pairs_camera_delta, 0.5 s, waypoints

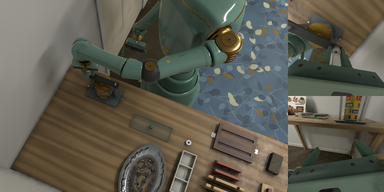R -70 -209 1513, -21 94 -27, -93 -27 -23, 110. L -260 -108 1234, -6 38 92, -99 -12 -2, 27. Base. Camera 2083, 6 -39 -92

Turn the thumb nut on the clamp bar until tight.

R: position x=+0 y=+0 z=+0 rotation rx=+0.1 ry=+0.2 rz=-0.1 | L: position x=-1 y=+1 z=+0 rotation rx=-4.7 ry=+24.3 rz=+59.0 grip=-2 | base forward=+0 left=+0 turn_left=+0.0
